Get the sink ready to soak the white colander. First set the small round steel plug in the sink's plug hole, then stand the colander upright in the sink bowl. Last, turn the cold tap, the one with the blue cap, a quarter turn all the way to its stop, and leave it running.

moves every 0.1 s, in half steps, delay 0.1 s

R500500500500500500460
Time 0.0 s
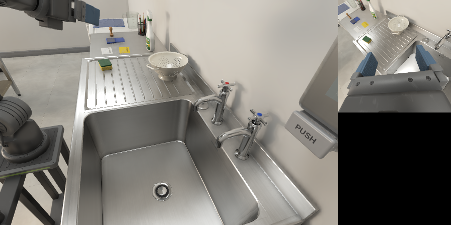C539 R443528383539541582591495459094

R509508503499500502460
R524520509497500503460
R547538517493502506500
R566552524492506510500
R579562529489508511461
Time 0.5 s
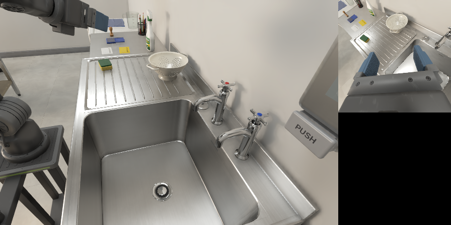C539 R452535386538546580591498458075

R584568531488508510500
R586570532486510510500
R587570530486512508500
R587570530486514508500
R587570530486514508500
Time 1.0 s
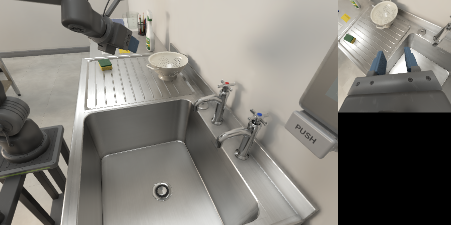C539 R474553395540559570587500450045

R586570532488514508500
R587570530489514507500
R587570530489514507500
R587570530491514507500
R585570530491512507500
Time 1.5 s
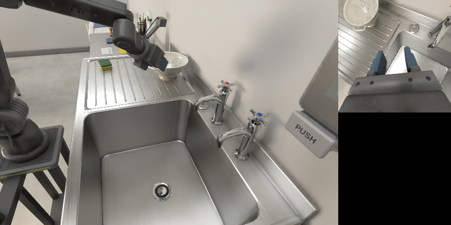C539 R497572403543568559580501440045

R585570530491512507500
R585572530492512505500
R585572530493512506500
R585572530493512506500
R585572530494512504500
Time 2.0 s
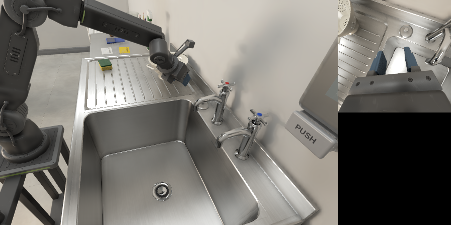C539 R519591411544575549574501433045

R581570528495512502500
R578566527497512503500
R564554522497510501500
R546538515
R527520508501504498500
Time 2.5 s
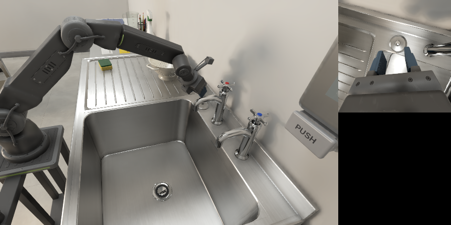C539 R536607418546578543568500427045

R512508502
hold
hold
R502502501
R508516507
R516532514
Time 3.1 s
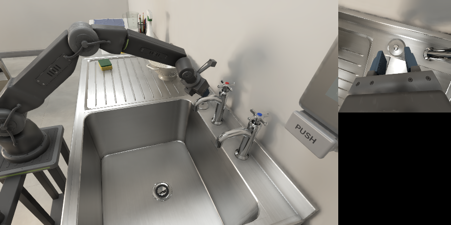C539 R538609418547577543567500426045

R524550522
R528556523
R523550519
R516532514
R508516507
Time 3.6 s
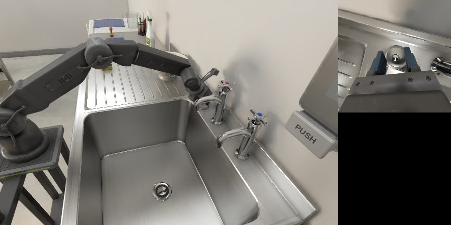C539 R544621424547578543567500426045

hold
R500500500
R500500500
hold
R500500500500500500460
R500500500500500500460
R500500500500500500460
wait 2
R500500500500500500463
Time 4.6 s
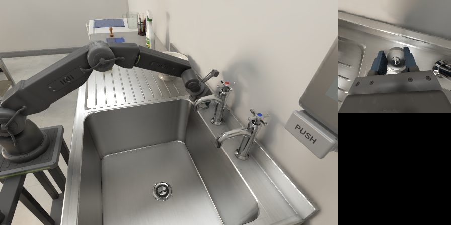C539 R544622424547577543567500426033

hold
hold
hold
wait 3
R498482499501498498500
R491464497501496496500
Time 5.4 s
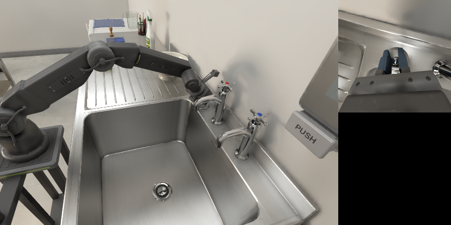C539 R544621424547577543567500426019

R463460484503492493500
R433474469501486492500
R416496456498484495500
R413522448496486500500
R420546445496486505500
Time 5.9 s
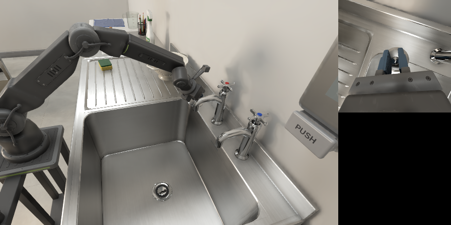C539 R530616417546575547574496433019

R431562440497486507500
R439570439497484507500
R443574440499486508500
R445576441500488506500
R448578440499488504500
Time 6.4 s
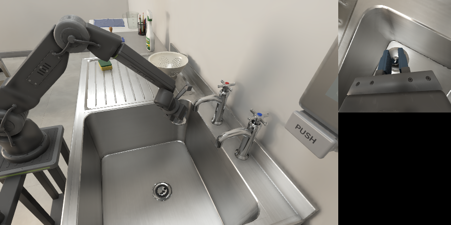C539 R513632401536578551582500443019

R450578439499490502500
R452578439499492502500
R451576441502494501500
R450576441
R450576441500500500500
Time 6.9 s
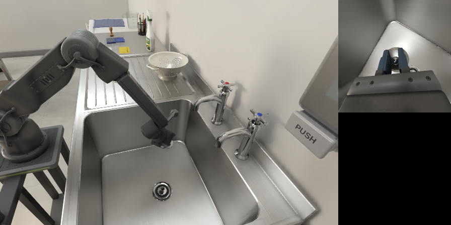C539 R500653386531578554586502448019

R451576441500504500500
R455572443501506498500
R460566447499506497500
R470550461499506497500
R479532475
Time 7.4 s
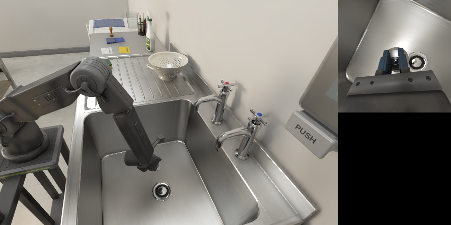C539 R488672371534578552583501444019

R490516488498502499500
R496506494
hold
hold
hold
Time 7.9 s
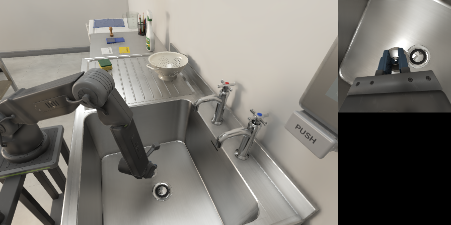C539 R486675369536578551582500443019

R513508488
R529520473
R546534455
R556544446
R552552453500502500500
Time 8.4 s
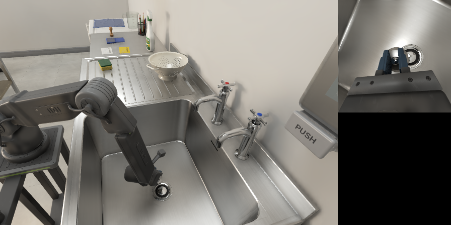C539 R495681360535578552583500444019

R538554467
R520548482
R507536492
R503528499
R500524500
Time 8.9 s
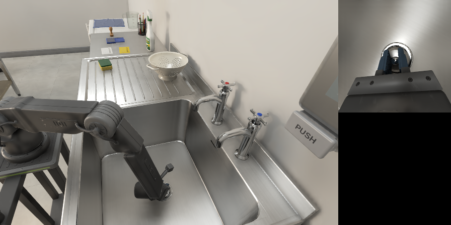C539 R500692356536578552582500443019

R498518499
hold
hold
R498508499
R498500499
R498498499
hold
R500496500
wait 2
R500496500500500500526
hold
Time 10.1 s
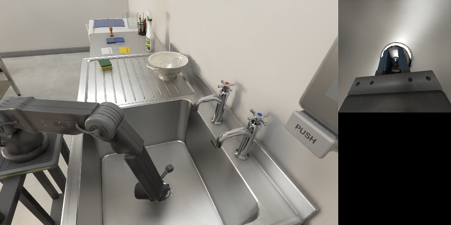C539 R500692356536578552582500443019

hold
hold
R498500499
hold
hold
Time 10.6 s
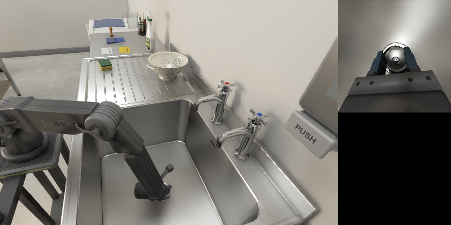C539 R500692356536578552582500443045

hold
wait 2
R500482500
R499460504499496497500
R500442517498484495500
R499434532496472494500
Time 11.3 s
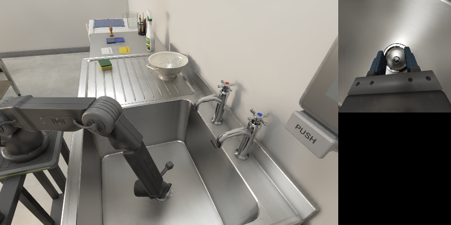C539 R500685357535577553585498447045

R499434542495466492500
R498440551495464492500
R499444555496464492500
R498446557497464490500
R497448559495464490500
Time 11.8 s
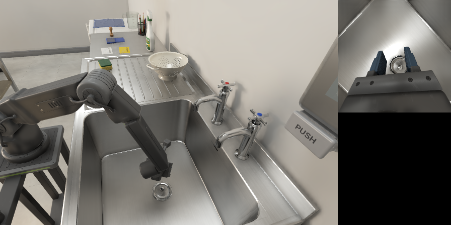C539 R500669370523578559597489477045

R497448559495464490500
R497448559495464490500
R497450559495464490500
R499450559496464488500
R499448559496464488500
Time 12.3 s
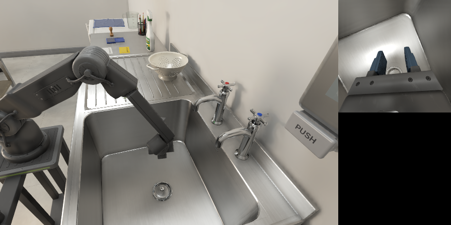C539 R499655386511579561597479510045

R499446559496464488500
R499446559496464488500
R499446561496466488500
R500446564494466487500
R500444564495464485500
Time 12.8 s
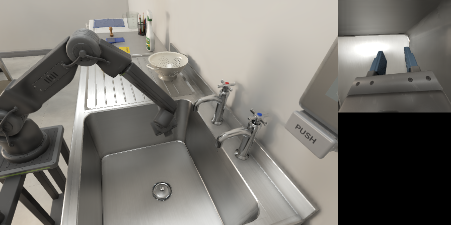C539 R499641402501581559586469541045

R498444563497464486500
R499442566497466486500
R498442568495468485500
R500442568493466485500
R499444570493466485500
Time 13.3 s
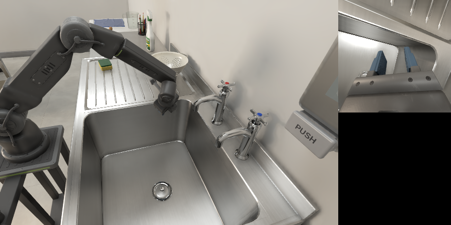C539 R499625419494584554564462567045

R499444572493468485500
R498442574494468483500
R499440577494468483500
R500438579492468480500
R502438582493470478500
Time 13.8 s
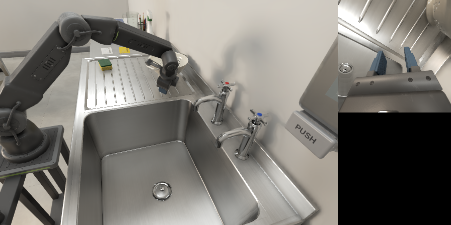C539 R498610439493589545534460585045

R501436584493472478500
R500440581493476478500
R500444575493480478500
R501458556496486483500
R501470537498492489500
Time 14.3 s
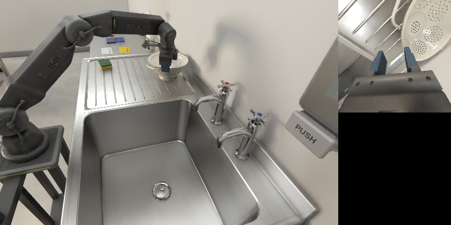C539 R499595458501592539509461592045

R502486518500496494500
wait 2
R500500500
hold
R500510504
R500526511
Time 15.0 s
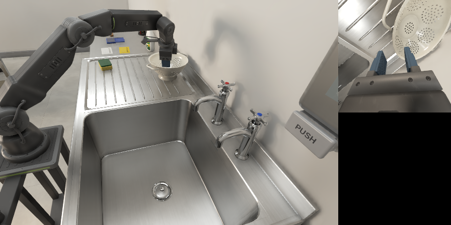C539 R499593461503592539506461592045

R501546520
R501564526
R500564528
R501550522
R501530513
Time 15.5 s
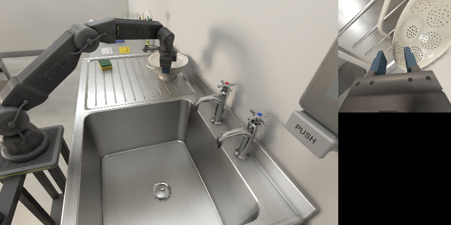C539 R499606467503592539506461592045

R502514505
hold
hold
R500500500500500500460
R500500500500500500460
R500500500500500500460
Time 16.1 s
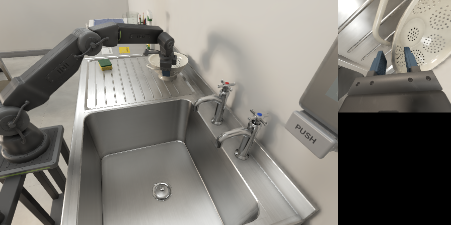C539 R499609468503592539506461592045

hold
R500500500500500500463
hold
hold
hold
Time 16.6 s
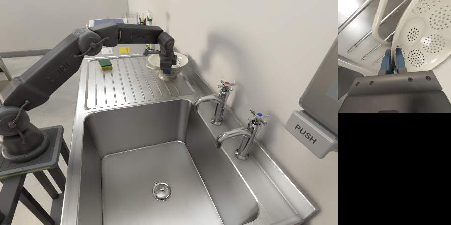C539 R499609468503592539506461592009

hold
hold
R499480497
R495460490503500499500
R482448463503506497500
R466456432503514499500
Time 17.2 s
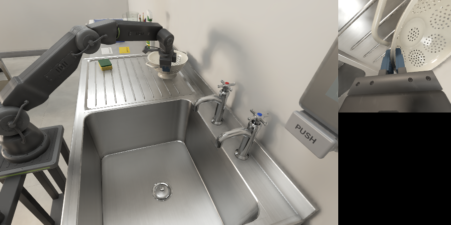C539 R497603464504592538507462592009

R460470408502524501500
R459484399501532503500
R458496395501534503500
R458498395501536503500
R459500393502536501500
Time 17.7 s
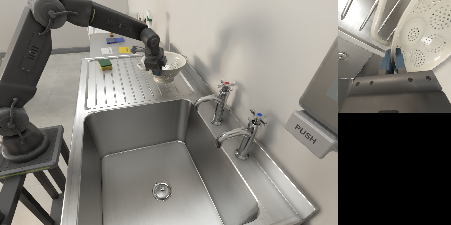C539 R487600438514592536533462586009

R461502394502536501500
R461502394503536499500
R460502395503536499500
R461504398505536498500
R463508403508538496500
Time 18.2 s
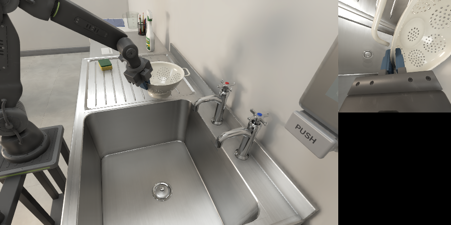C539 R476601410526592531559460570009

R466514408510538495500
R468524413510536495500
R471548419507532498500
R474570426501528503500
R484588439497526507500
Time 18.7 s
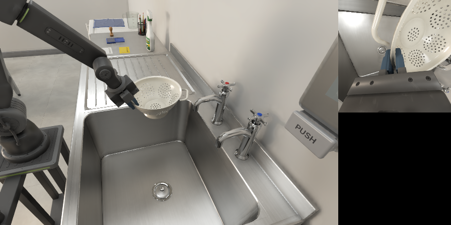C539 R468611388536590526577456546009

R493598450495524507500
R499606463496520505500
R500608472497514503500
R501610479497510501500
R499610485498508499500
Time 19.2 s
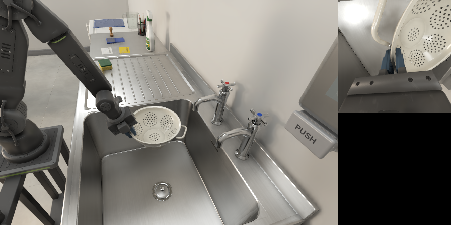C539 R467639378535592516586462534009

R500608489498508499500
R502608490497508497500
R499606491499508497500
R498600493501508498500
R500580496501506498500
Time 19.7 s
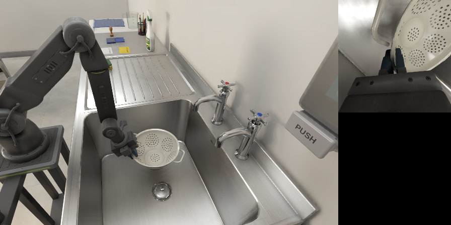C539 R467668375536593512588462528009

R499558497501504496500
R500538500
R500526500
R502514501
hold
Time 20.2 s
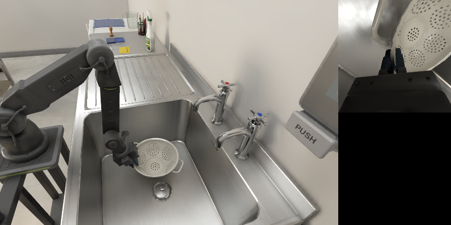C539 R467679375538592512588461526009

hold
R500502500500500500536
hold
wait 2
R498502499
hold
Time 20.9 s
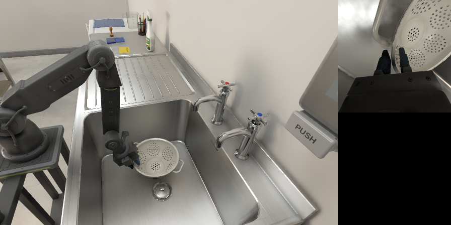C539 R467679375538592511588461526032

hold
hold
hold
hold
R493480497
R485458494500502500500
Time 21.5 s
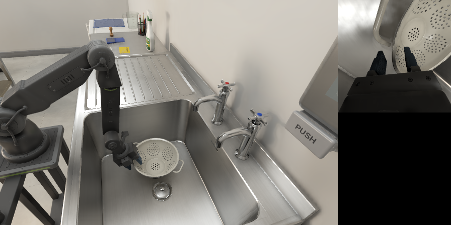C539 R466678375538592512588461526045

R485434490502510501500
R492420486506518500500
R514418484511528498500
R534428483515534495500
R549434482516534491500
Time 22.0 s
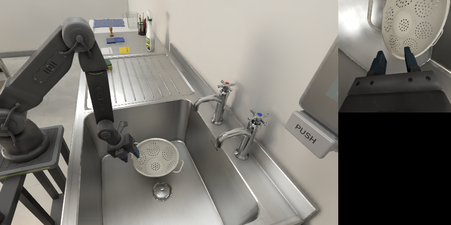C539 R468659371541590511591458506045

R556438482517534489500
R562438483517534489500
R562440483518534487500
R565438481518532487500
R565438481519532488500
